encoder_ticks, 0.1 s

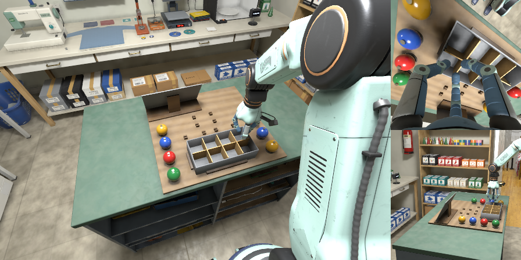R joints 17 21 108 3 45 -110, 433 -136 976, -1 0 -100, -1 100 0, 24, tips 0 -21 148, 17 10 148, -17 10 148. Torso joints 289. Base. Camera 45 187 1536, 62 -19 -76, -30 -95 0
2243,2289,3277,2081,2558,798,24,0,-21,148,17,10,148,-17,10,148,289,0,0,2048

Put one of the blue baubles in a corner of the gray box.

2243,2289,3277,2081,2557,798,112,0,-69,151,62,36,150,-62,36,150,289,0,0,2048
